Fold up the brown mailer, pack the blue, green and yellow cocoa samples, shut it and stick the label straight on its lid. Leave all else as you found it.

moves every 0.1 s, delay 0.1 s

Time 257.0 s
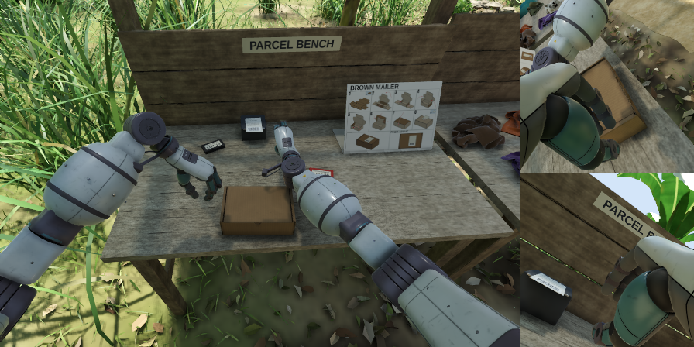C546 R517664456495562579496421562044t521526653i530590655m506590654e574634297 L452652370496600500400496503018t521461653i530423655m506423655e375622281 E500546

hold
hold
hold
R499500500 L499500500
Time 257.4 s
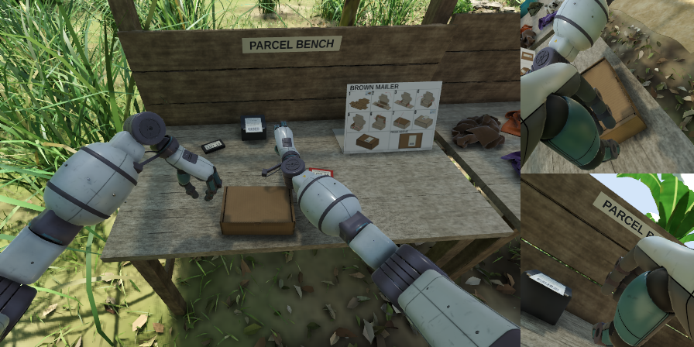C546 R517665456495562579497421562044t521526653i530590655m506590654e574634297 L452652370496600500400496503018t521461653i530423655m506423655e375622281 E500546

hold
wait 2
B501502500
B504507501
B508515502
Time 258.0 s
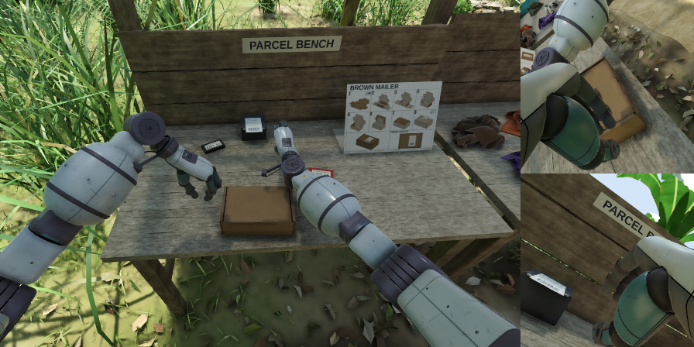C546 R516665456495562579497421561044t521526653i530590655m506590654e573634298 L452652370496600500400496503018t521461653i530423655m506423655e374622282 E500546

B513523502
B516530503
L497502502 B517533503
B517532503
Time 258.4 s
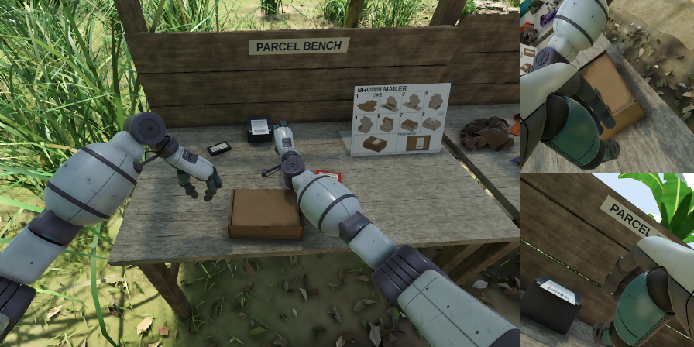C546 R516665456495562579497421561044t521526653i530590655m506590654e572634298 L452652370495600500400495503017t521461653i530423655m506423655e372622282 E500546

B515528503
B512522502
B507514502
hold
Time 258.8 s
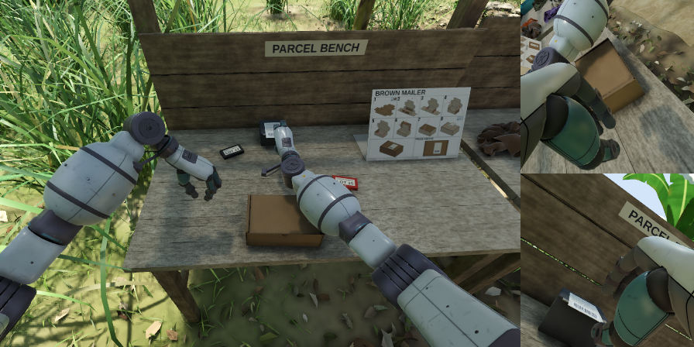C546 R517665456495562579496421562044t521526653i530590655m506590654e574634297 L453652370496600500400496503017t521461653i530423655m506423655e375622281 E500546

hold
hold
hold
hold
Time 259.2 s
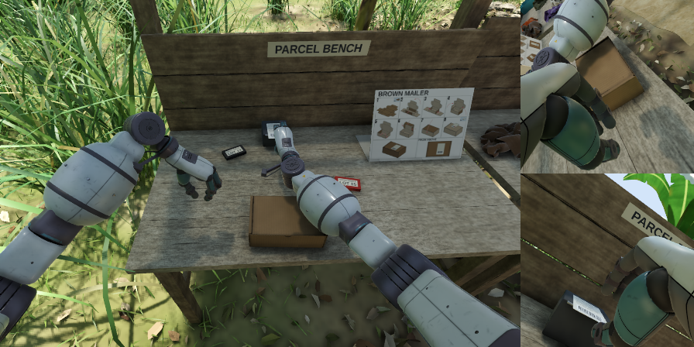C546 R516664456495562579497421561044t521526653i530590655m506590654e574634298 L452652370496600500400496503017t521461653i530423655m506423655e374622282 E500546

hold
hold
hold
hold
